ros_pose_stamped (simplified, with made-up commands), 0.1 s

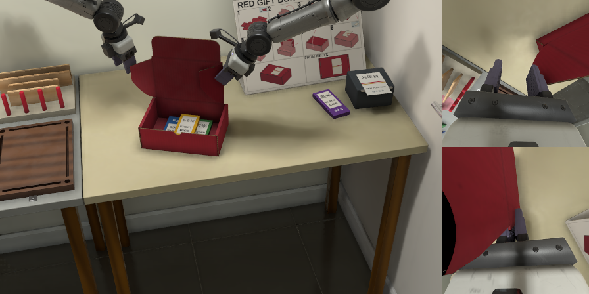R 185 -82 174, 2 61 -79, 100 -3 0, 5. L 221 216 184, 13 -11 -98, -65 -76 0, 47. Base. Camera -1354 -324 1216, 76 13 -64, 14 -99 -3
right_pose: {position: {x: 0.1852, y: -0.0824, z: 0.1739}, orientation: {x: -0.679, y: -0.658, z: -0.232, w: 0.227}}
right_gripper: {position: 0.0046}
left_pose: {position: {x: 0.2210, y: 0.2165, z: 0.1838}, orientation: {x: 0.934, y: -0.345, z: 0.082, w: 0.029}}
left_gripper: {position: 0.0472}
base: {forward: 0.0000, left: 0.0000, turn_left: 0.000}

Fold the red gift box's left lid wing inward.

right_pose: {position: {x: 0.1854, y: -0.0818, z: 0.1740}, orientation: {x: -0.679, y: -0.657, z: -0.233, w: 0.227}}
right_gripper: {position: 0.0000}
left_pose: {position: {x: 0.1974, y: 0.2129, z: 0.1832}, orientation: {x: 0.949, y: -0.299, z: 0.100, w: 0.029}}
left_gripper: {position: 0.0478}
